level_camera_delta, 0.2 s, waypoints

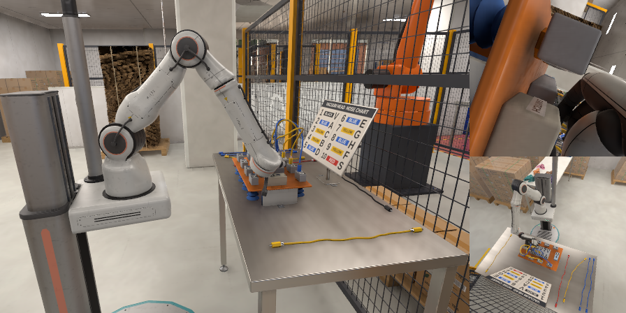R 178 360 1136, 69 28 66, -68 -4 73, 0, tips 23 51 153, 26 79 157, 9 64 89, -14 61 79, -31 59 72. Base. Camera 1368, 0 28 96, 100 1 0

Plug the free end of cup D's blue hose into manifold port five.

R500498502500500500500t505521490i505478486m500500500r500500500l501500501 B500500500
